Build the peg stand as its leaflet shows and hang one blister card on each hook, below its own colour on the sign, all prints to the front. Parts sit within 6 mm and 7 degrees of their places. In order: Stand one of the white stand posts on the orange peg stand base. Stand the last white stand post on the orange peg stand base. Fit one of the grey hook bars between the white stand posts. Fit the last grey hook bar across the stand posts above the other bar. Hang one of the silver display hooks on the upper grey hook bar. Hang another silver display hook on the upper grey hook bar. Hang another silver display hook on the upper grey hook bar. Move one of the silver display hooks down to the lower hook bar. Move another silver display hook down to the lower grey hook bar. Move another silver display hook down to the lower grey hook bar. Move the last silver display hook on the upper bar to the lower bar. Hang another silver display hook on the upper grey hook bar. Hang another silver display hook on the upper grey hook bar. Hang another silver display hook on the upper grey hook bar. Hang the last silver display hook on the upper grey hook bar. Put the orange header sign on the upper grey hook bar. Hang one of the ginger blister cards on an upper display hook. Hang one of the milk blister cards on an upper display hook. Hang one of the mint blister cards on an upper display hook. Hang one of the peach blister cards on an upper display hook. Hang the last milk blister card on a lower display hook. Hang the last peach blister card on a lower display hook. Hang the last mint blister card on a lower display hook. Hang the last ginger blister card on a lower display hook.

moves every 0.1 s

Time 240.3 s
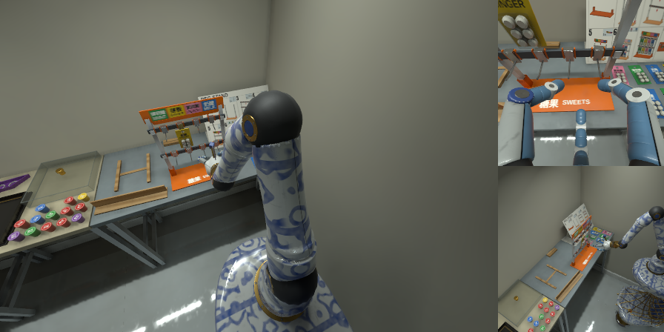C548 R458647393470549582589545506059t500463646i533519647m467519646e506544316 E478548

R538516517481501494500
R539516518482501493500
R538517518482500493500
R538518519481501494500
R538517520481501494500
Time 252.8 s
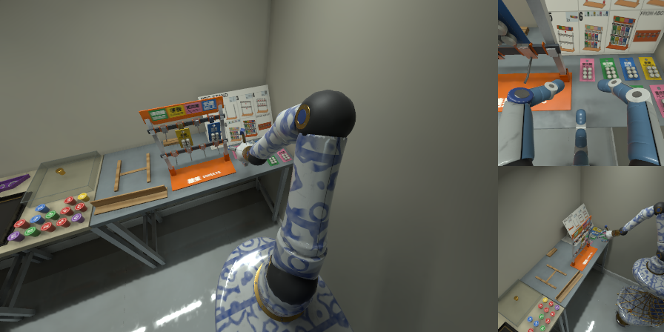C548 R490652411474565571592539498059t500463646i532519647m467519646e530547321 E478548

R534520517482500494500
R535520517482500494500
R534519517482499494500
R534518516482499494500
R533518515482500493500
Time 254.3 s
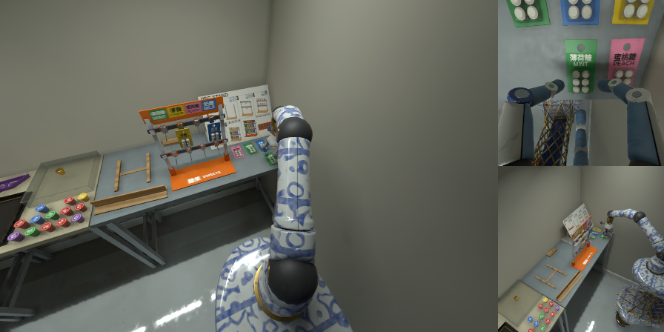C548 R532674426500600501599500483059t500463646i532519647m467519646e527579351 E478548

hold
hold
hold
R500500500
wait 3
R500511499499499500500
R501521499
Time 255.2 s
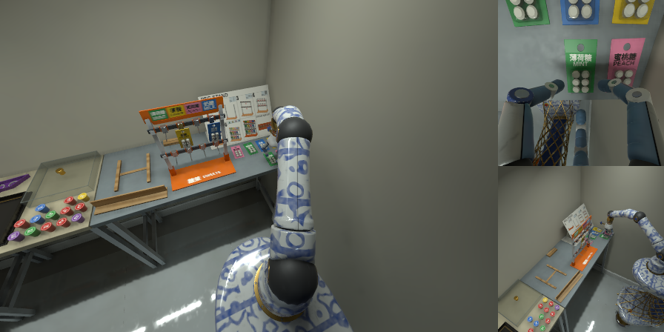C548 R532676426500600501599500484059t500463646i532519647m467519646e527579351 E478548

R501523500499500500500
R500517500
R499509500
hold
hold
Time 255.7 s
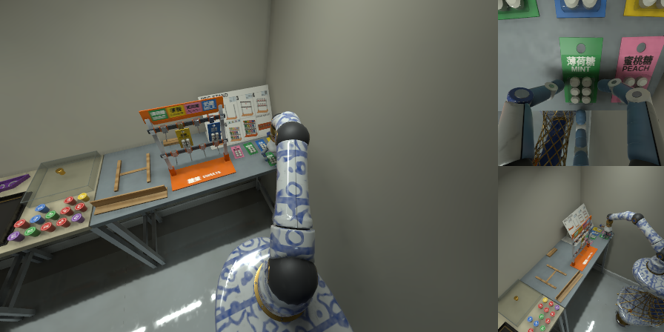C548 R532684426500600500599500484059t500463646i532519647m467519646e527584353 E478548

Rt500502500i498499500m502499500
Rt500508500i493496500m507496500
Rt500508500m507496500
Rt500503500i495497499m505497499
Ri500499500m501499500
Ri501500500m504498500
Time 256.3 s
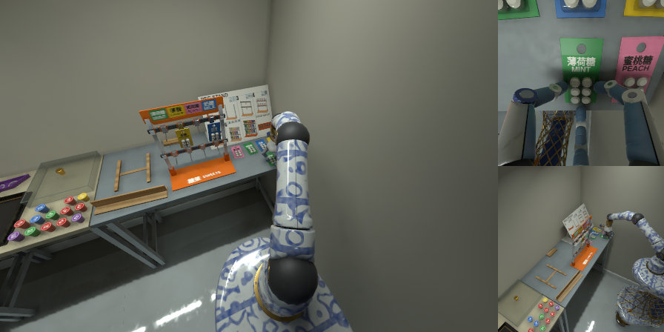C548 R532684426500600500599500484046t500468646i527516646m474515646e527584353 E478548

Ri501500500
hold
Rt500504499i494496498m503498498
Rt500509498i488493497m508495497
Rt500512497i485491495m511493495
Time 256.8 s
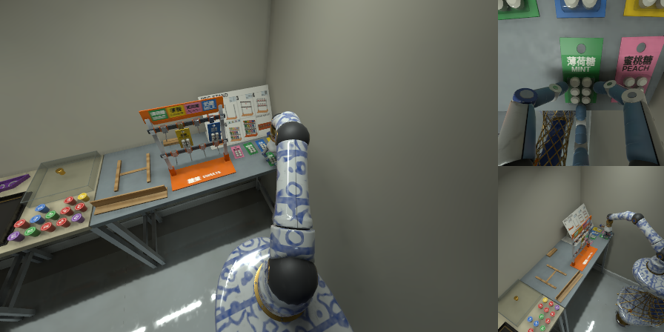C548 R532684426500600500599500484041t500470646i525515646m478513645e527584353 E478548

Ri487492495
hold
Rm510495496
Ri488491495
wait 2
R500489499
R497478497501499502500
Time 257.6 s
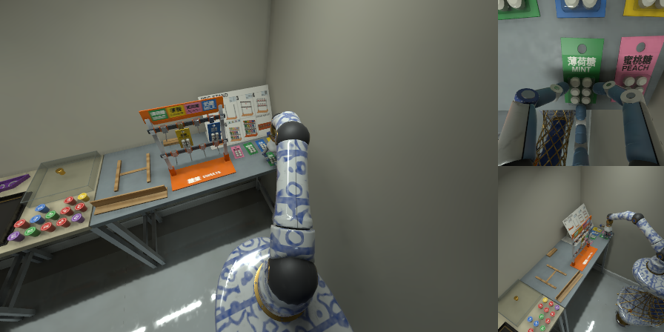C548 R532683426500600500599500484039t500471646i524515646m478512645e527583353 E478548

R488469492506499506500e508467482
R477465485510498510500
R469465479513498511500
R463469474514499511500
R460475472515499510500
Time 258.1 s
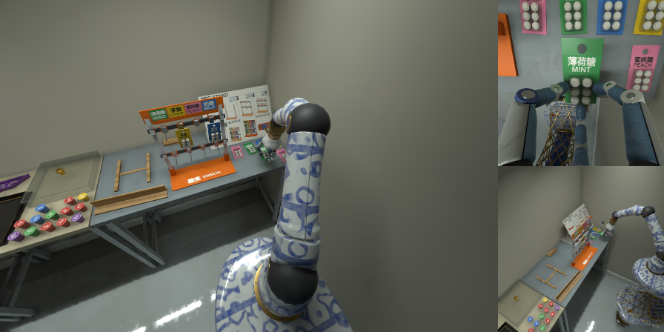C548 R519665418484597519598518488039t500471646i524515646m478512645e530560337 E478548

R458478471515500509500
R456481470515500508500
R455483469515500507500i489490495
R456485470515500506500
R455487471514500506500
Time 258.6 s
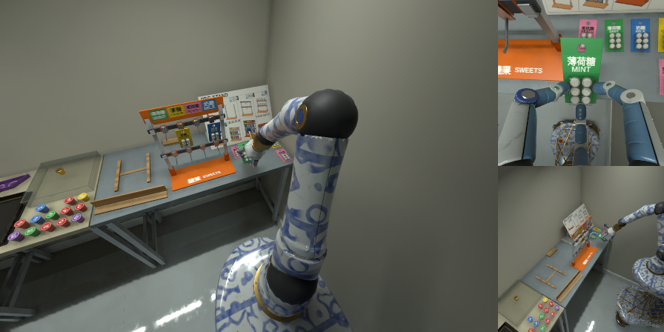C548 R497655405473586543595532495039t500471646i525515646m479512645e529545318 E478548

R454487471515501505500
R454487472515501505500e495491485
R453487473515500505500e488494490
R451487476516500505500e482497495
R450485477517501504500e478500500
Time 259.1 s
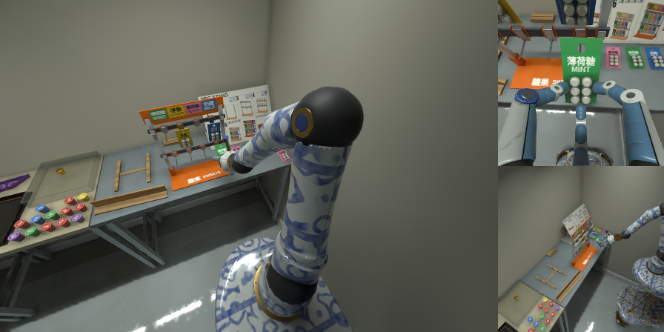C548 R469646390467566568591541505039t500470646i525515646m479512645e524540310 E478548

R450484479517501505500e476502506
R451482482517501505500e475506512
R451481485517501505500
R454479489517502505500
R458479493516502505500
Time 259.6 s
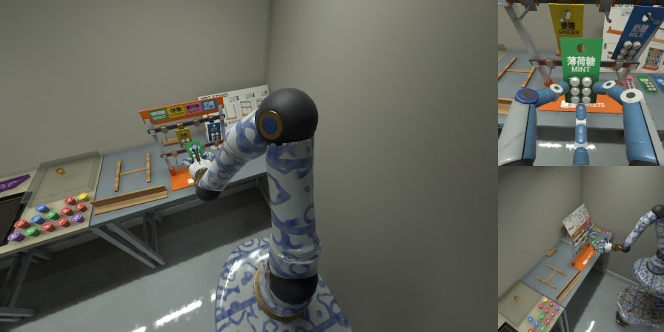C548 R443636381465539585588545515039t500470646i525515646m479512645e510544316 E478548

R468482496513501504500
R477487499509500504500
R488492500505500503500
R496497500502500501500t500510496m509496497
hold
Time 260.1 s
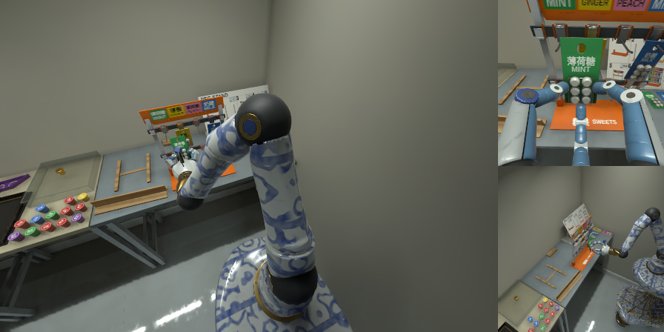C548 R433630380465525590586547521039t500470646i525515646m479512645e503547320 E478548

hold
hold
hold
hold
R489504500
R478507500
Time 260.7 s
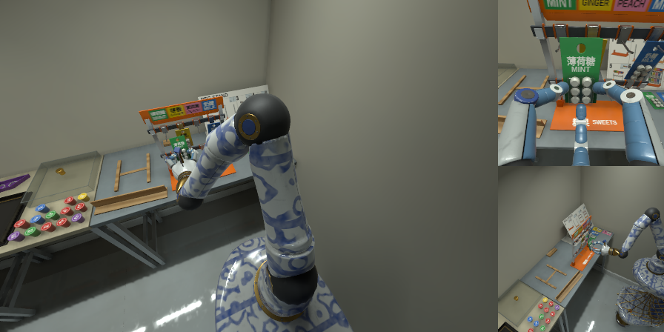C548 R431630380465525590586547521039t500470646i525515646m479513645e501548321 E478548

R473508500500501501500
R475507501
R482505506
R489503512
R493503514502500501500m508495497
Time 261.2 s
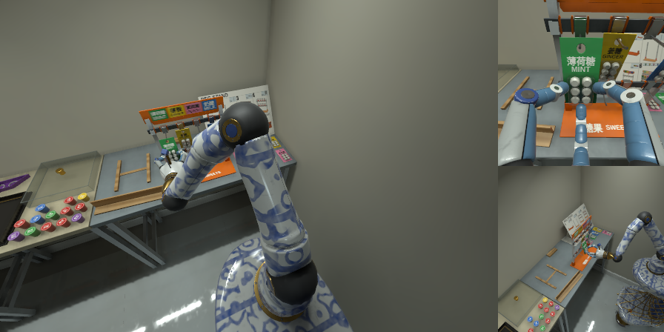C548 R420634383466525591586547520039t500470646i525515646m479513645e494555327 E478548

R495503514504500502500
R495503513505499502500
R496502510505499502500
R496502509506500502500
R497502509506500502500
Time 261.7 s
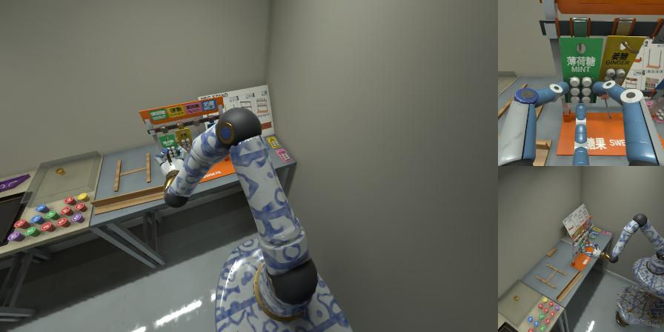C548 R417635390465516592584548524039t500470646i525515646m479512645e491561332 E478548

R497502510506500502500
R497502510506500502500
R496502509505500502500
R497501508505500502500
R499501505
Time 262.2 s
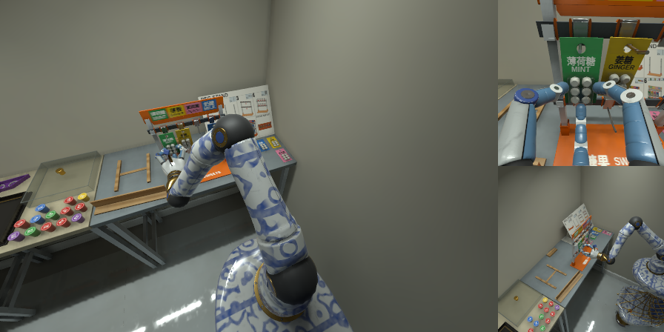C548 R416636395465505593583548529039t500470646i525515646m479512645e488567336 E478548

hold
R500500500
hold
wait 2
Rt500505499i494495498m504497499
Rt500501500i499500500m501500500
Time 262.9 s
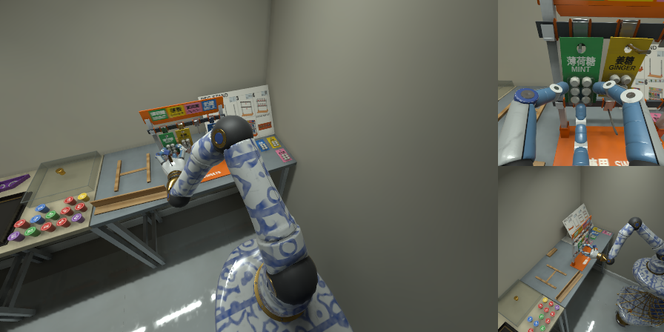C548 R416636395464504593583548529040t500470646i525515646m478512646e487568336 E478548

Rt500499500i501500500m499501500
Rt500499500i501501500m499501500
Rt500498500i502501500m498501500
Rt500497500i502501500m498501500
Rt500496500i503501500m497502500
Ri503501500m494503500
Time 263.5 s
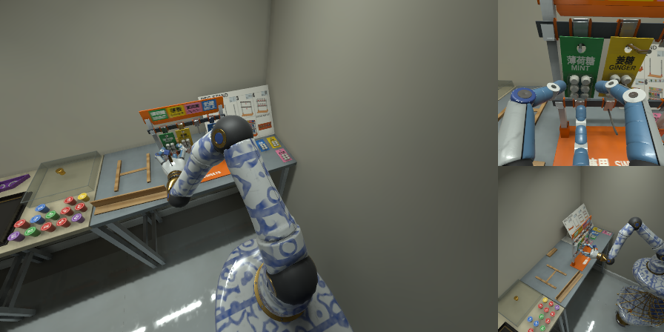C548 R416636395464504593583548529049t500465646i529517647m475515646e487568336 E478548

Rt500499500m494503500
hold
Rm497502500
hold
hold
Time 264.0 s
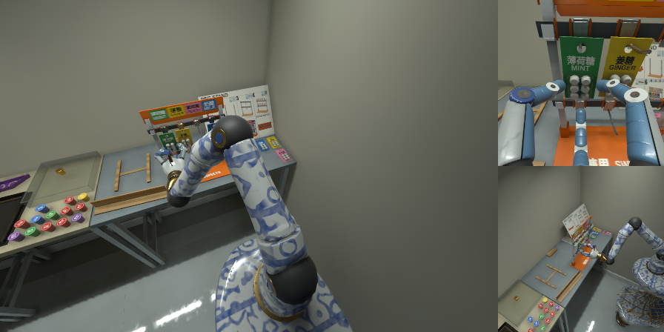C548 R416636395464504593583548529055t500465646i530518647m469518646e487568336 E478548

Ri501500500
hold
R505499490
R512499473
R524501468497499497500t500494500i505503500m495503500
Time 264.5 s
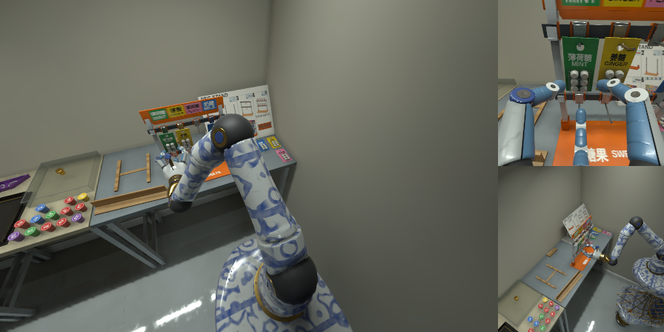C548 R419636388464505593583548529055t500465646i531518647m469518646e488566335 E478548

R538506477492499493500t500493500
R548510492488499490500
R552513504486498488500
R552514512485498487500i501501500
R552515518485497488500
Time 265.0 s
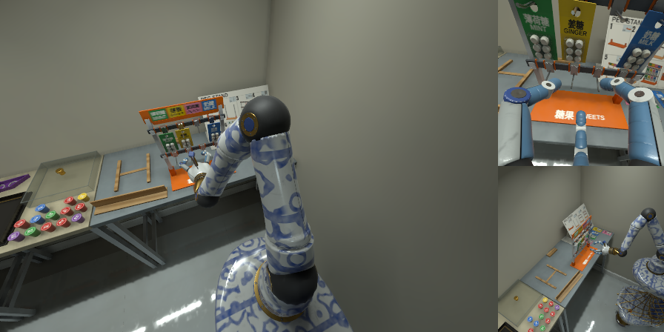C548 R444643387464533587590537523067t500458646i536521647m464521646e504552327 E478548

R550515521485497489500
R550515523485497489500
R548514525485497489500
R548514526485497490500
R548514527485497490500
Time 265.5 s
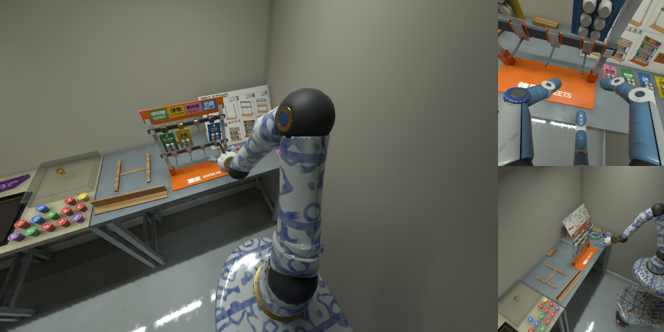C548 R471652400468561573595526520067t500458646i536521647m464521646e520545320 E478548

R547514527485497490500
R546514527486497490500
R546514528486497491500
R546514528486497491500
R547514527486496491500
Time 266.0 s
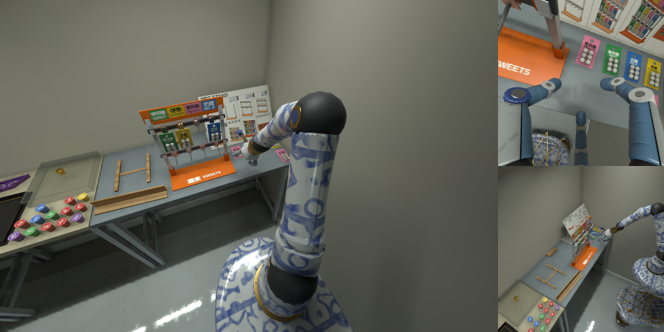C548 R496660414476582552597514521067t500458646i536521647m464521646e528549325 E478548

R546513526486496490500
R547513526486496490500
R547513526486496490500
R548514525486496490500
R548513523487496490500
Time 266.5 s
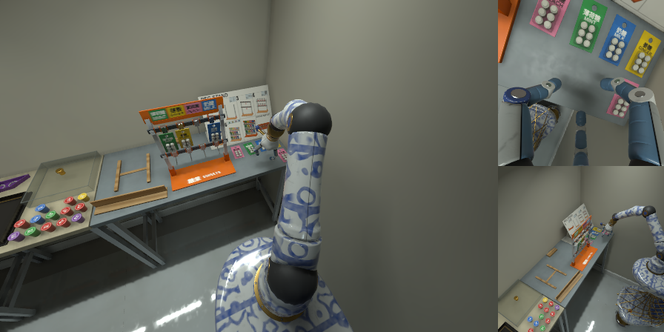C548 R522668426489596527596504527067t500458646i536521647m464521646e530562339 E478548

R549513521487496490500
R549512519487496490500
R546511515488496491500
R539508511490496492500
R530506507493497494500
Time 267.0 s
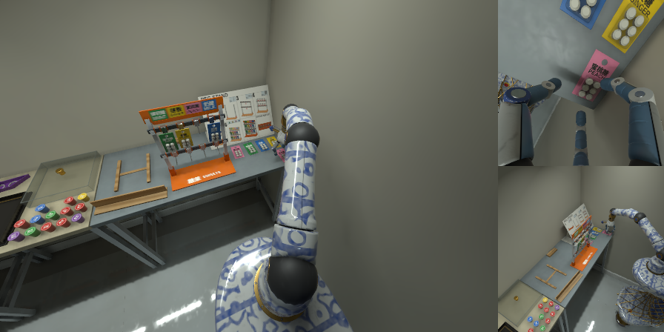C548 R547674433502600505594496535067t500458646i536521647m464521646e534584352 E478548

R519504504495498496500
R508501502
R502500501
hold
hold
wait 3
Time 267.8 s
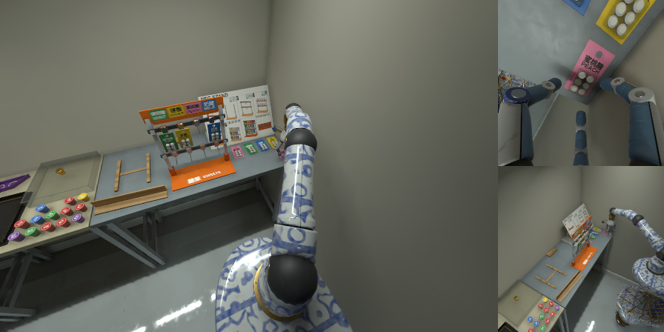C548 R550675434505600502593495536067t500458646i536521647m464521646e535591355 E478548

R501511501500499499500
R502521503
R502523503500499500500
R502517502
R501509501
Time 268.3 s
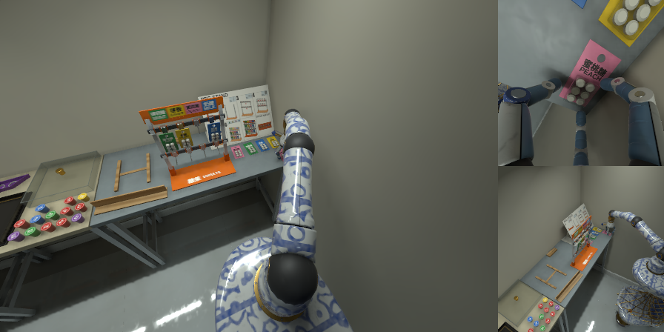C548 R551683435505600501593495537067t500458646i536521647m464521646e535597357 E478548

hold
hold
Rt500503500i498499500m502499500
Rt500508500i493496500m507496500
Rt500512500i490494500m510494500
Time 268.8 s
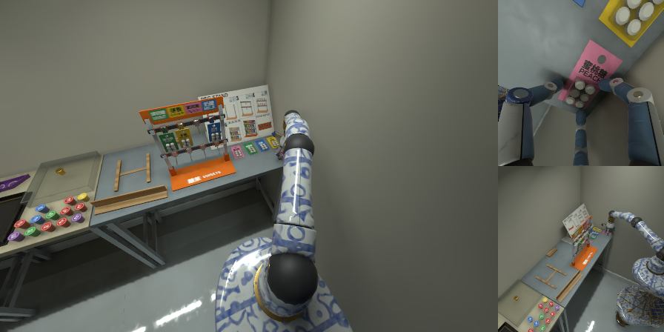C548 R551684435505600502593495537059t500463647i533519647m467519646e535598357 E478548

Rt500511500i490494500m510494500
Rt500500499i497499499m502499500
Rt500500499i492497497m507498498
Rt500505497i487494494m512495495
Ri486494495m513494495
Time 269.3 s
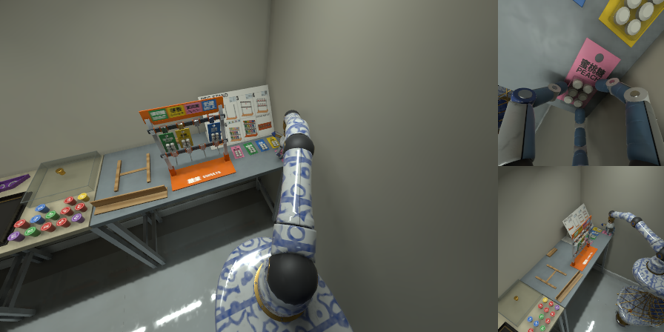C548 R551684435505600502593495537051t500468645i531515646m469516646e535597357 E478548

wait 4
Rm513496496
hold
hold
R497488499501499500500
R491477498502499501500
R479468498506500503500
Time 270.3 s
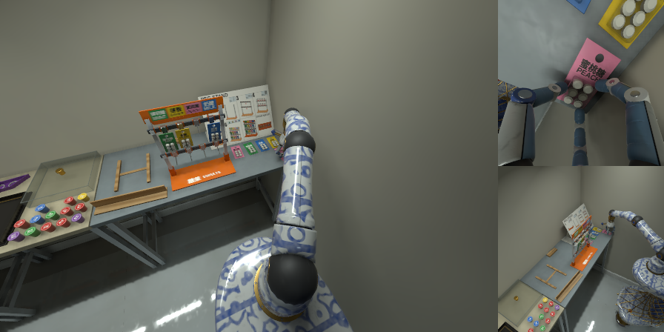C548 R549680435505600503592494538051t500468645i531515646m469515646e535592355 E478548

R469465498511500505500
R461464494515500506500
R458467488516500507500
R456473481517500507500
R456478475517501507500m513497496e495453460
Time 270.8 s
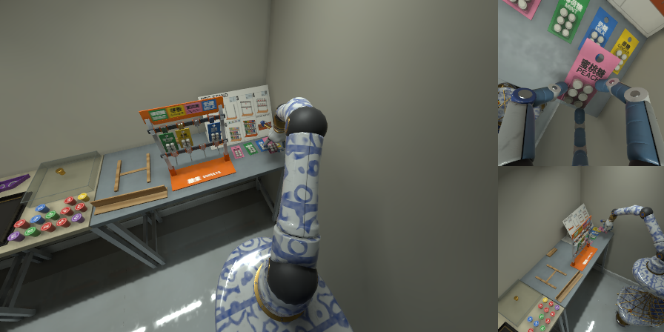C548 R529662431495595530593494536050t500469645i531515646m469515646e530563340 E478548

R456481470517502507500m513497497
R457484467517502507500i486497496m514497497
R457487466516501507500
R458489465516501507500i487497497m512496497
R458490464516502506500
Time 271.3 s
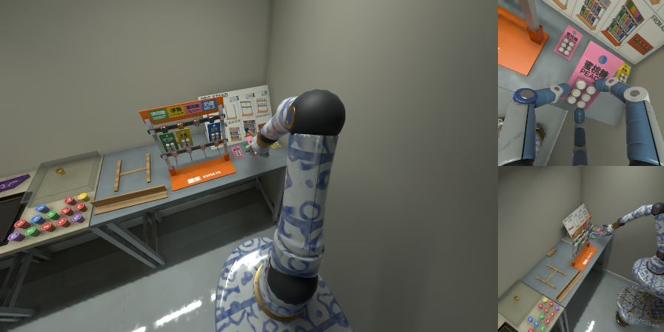C548 R505653415485579559595494531047t500473644i531514646m469515646e525546320 E478548

R458489464517502506500
R458487465517501506500
R458484468517500507500m513498497
R457480472518500507500
R457477476518499507500
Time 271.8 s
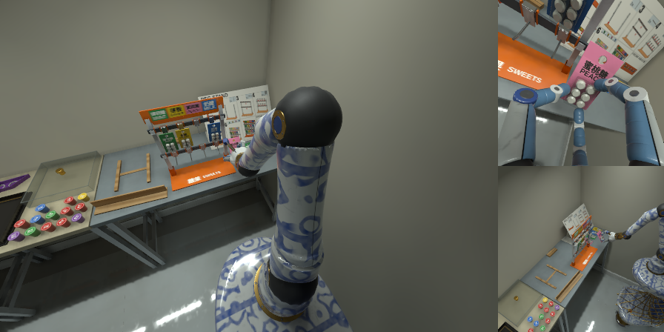C548 R482644398479554581596496527047t500473644i530513646m468514646e516540309 E478548

R460475482517499506500
R464474489515498506500
R471477495512498505500
R480482499509498504500
R489490500
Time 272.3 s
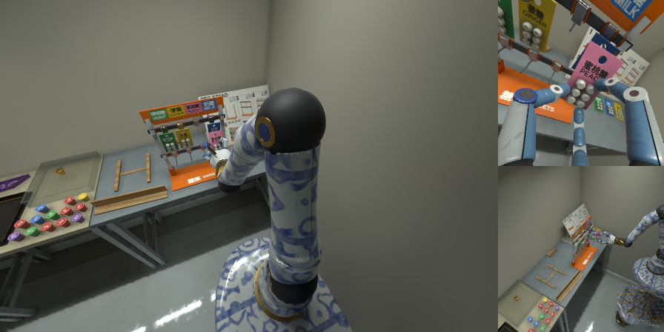C548 R465631393473531591596498529047t500473644i530513646m468514646e511540307 E478548

Rm514498497
hold
hold
hold
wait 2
R488501499501498502500
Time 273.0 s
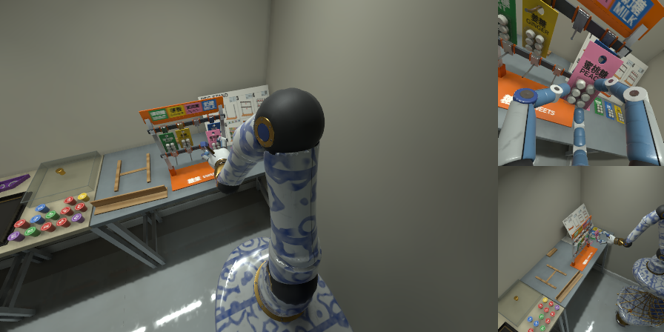C548 R464630393472530591595498530047t500473644i531513646m469514646e511540307 E478548

R477503499501495503500
R472504500502493503500m514498496
R474503501502494503500
R481502506501496502500
R488502511
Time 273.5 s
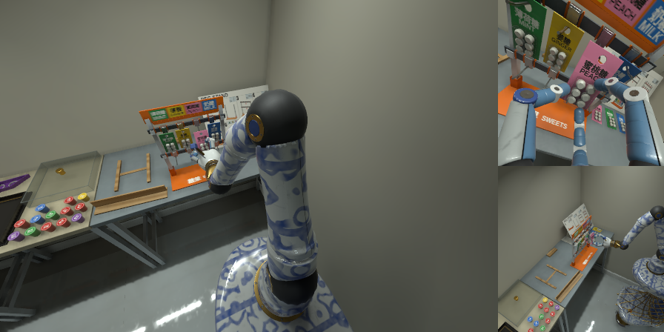C548 R451632394463526589593502538047t500473644i531513646m469514646e508543315 E478548

R493503514502499501500
R494504514504499501500
R495504512505500502500
R496502510505500502500
R497502509505500502500
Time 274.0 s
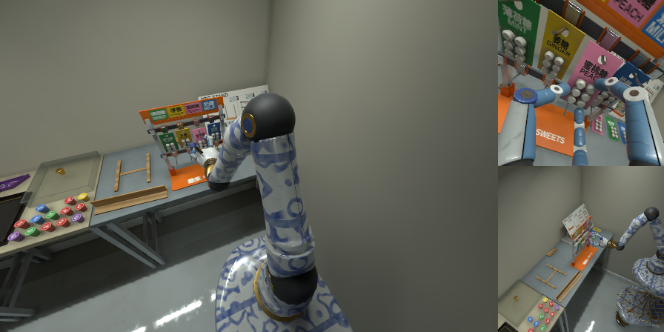C548 R448633401462519591592501539047t500473644i531513646m469514646e505549323 E478548

R497502510506500502500
R497502510506500503500
R497502509506500503500
R497501508506500502500e492511511
R497502507505500502500
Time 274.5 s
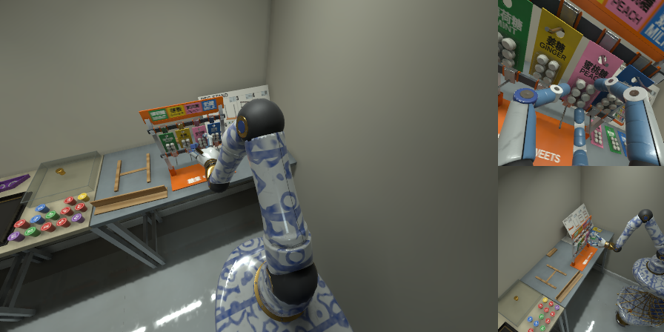C548 R446634406461507592592501539047t500473644i531513646m469514646e502555330 E478548

R498501505
R500501502501500500500m513499497
hold
R500500500
hold
Rm513498496
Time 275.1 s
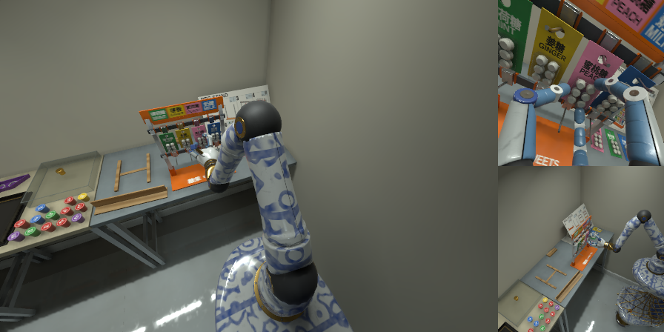C548 R446634407461505592592501539047t500473644i531513646m469515646e501557332 E478548

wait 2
Ri493499499m506499499
Rt500501500i499500500m500500501
Rt500499500i501500500m499501500
Rt500498500i501501500m499501500
Rt500497500i501501500m499501499
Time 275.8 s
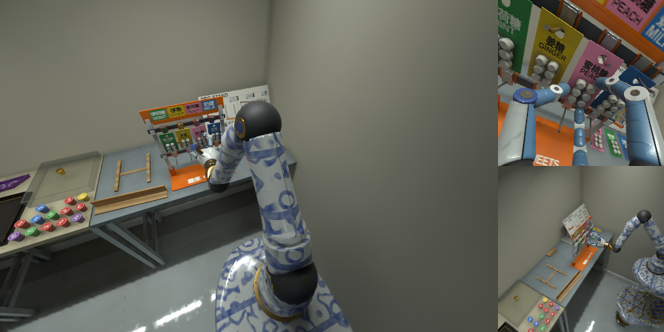C548 R446634407461505592592501539050t500472644i533513646m467515646e501557332 E478548

Rt500496500i502502500m498502500
Rt500491501i505506500m495504500
Rt500490502i504506500m496504500
Rt500492502i502505500m498503500
Rt500495501m500502500
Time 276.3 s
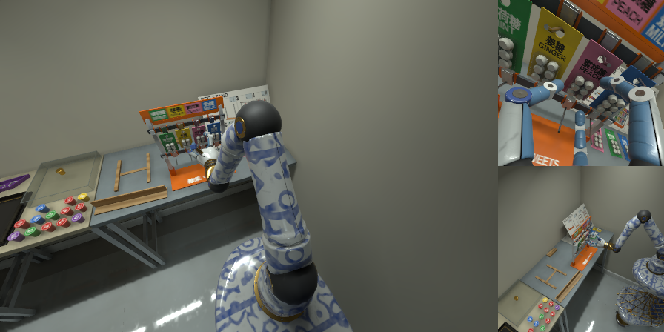C548 R446634407461506592592501539066t500461646i537519646m463519646e501557332 E478548

hold
hold
hold
hold
hold
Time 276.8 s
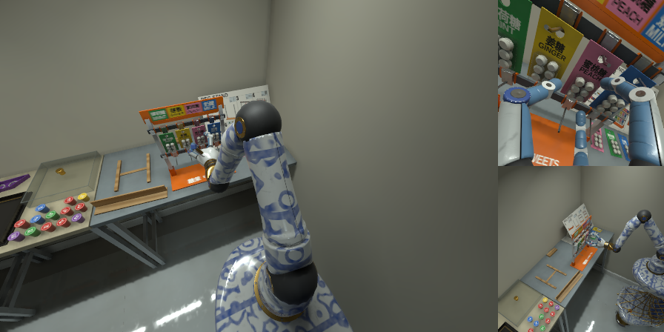C548 R446634407461506592592501539067t500459646i537520646m464520646e501557332 E478548

R508499483
R518499468498501500500t500502500i498499500m502499500
R526502473492503499500t500501500
R531507489486504498500t500505500i493497499m507497499
R533510502483505497500t500503500i497499500m503499500
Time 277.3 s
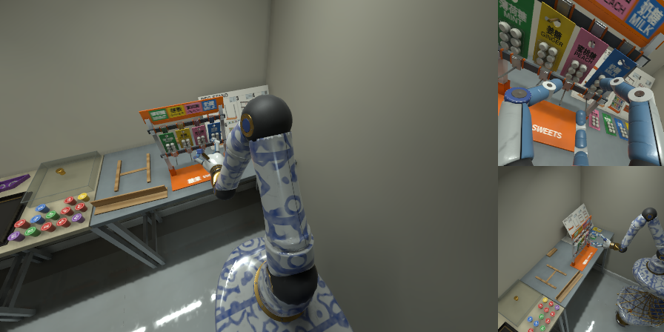C548 R456636397464516592593504535062t500460646i534519646m466519646e506550324 E478548

R534512509482505497500t500504500i495498500m505498500
R534514513481505497500t500500501i500500501m499500501
R534515516481505497500
R533515519481505497500
R533517521481504497500m499501500
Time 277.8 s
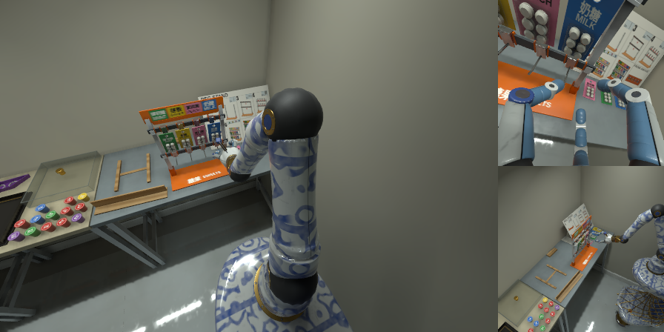C548 R474644404474547584597509524058t500462647i532518647m468518647e515544317 E478548

R532517522481504498500
R531518523481504498500
R529518523481504498500
R527518523481503497500
R526517523481503497500
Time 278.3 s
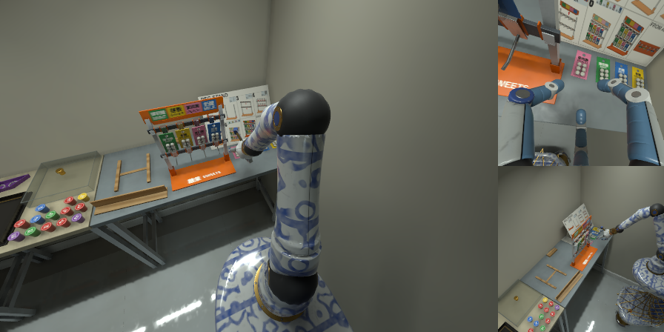C548 R491655416482574564598512514059t500462647i532518647m467519647e519547323 E478548

R523517522481504498500
R521517520481505497500
R519516519482505497500
R517514517482505497500
R516514515482505496500
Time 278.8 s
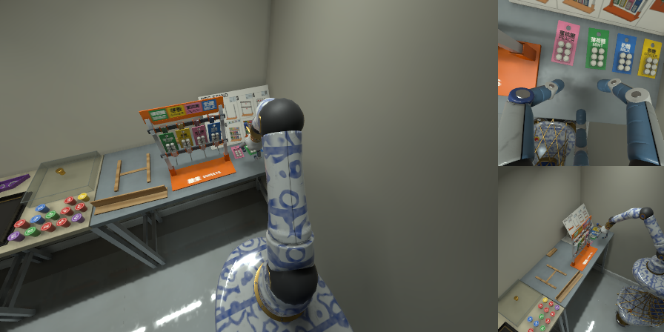C548 R503665426490593536599510502059t500462647i532518647m467519647e513559336 E478548

R512513512482506496500
R510512510483506497500
R508509507484506497500
R506507505486506497500
R503505502489505497500
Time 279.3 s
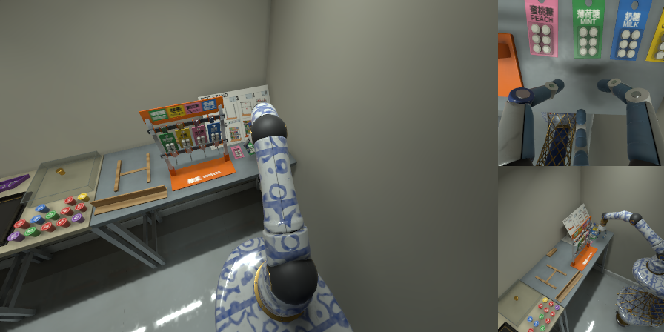C548 R508671430498600507599503489059t500462647i532518647m467519647e510577349 E478548

R502504501493503498500
R501502500496502499500
hold
hold
hold
hold
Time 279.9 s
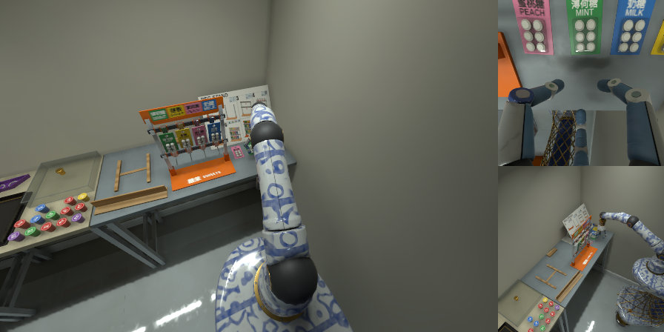C548 R509672430500600500599500485059t500462647i532518647m467519647e509583352 E478548

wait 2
B502498500
B509491499
B519482498
B527475498
B531472497
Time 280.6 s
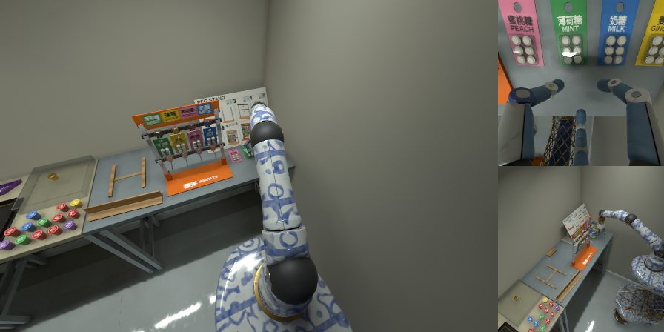C548 R509672430500600500599500485059t500462647i532518647m467519647e509583352 E478548

B532471497
B529474497
B522480498
B513488499
hold
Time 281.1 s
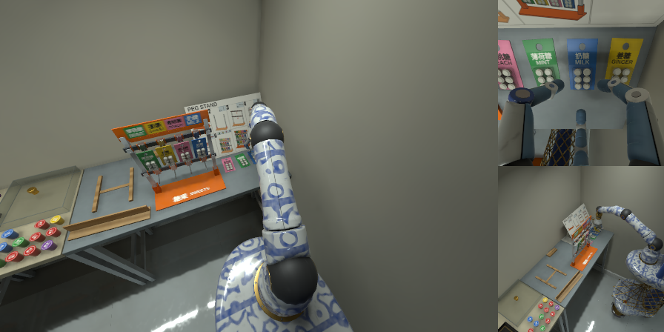C548 R509672430500600500599500485059t500462647i532518647m467519647e509583352 E478548

hold
hold
R502515502
R504530504
R503529504501499500500
